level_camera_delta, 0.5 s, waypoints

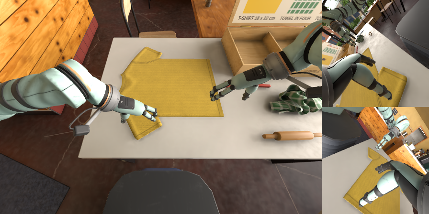R 213 323 200, 0 100 0, -100 0 2, 81, tips 13 -10 103, 18 89 104, 3 89 105. L -71 361 143, 0 100 0, -99 0 -10, 81, tips 13 10 103, 18 -89 104, 3 -89 105. Base. Head 0 46. Camera 1212, 0 89 46, 100 0 0

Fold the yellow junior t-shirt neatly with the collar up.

R500538500500500500463t500522501i500478501m500477500 L501523495500500500463t500478501i500522501m500523500 B500501500
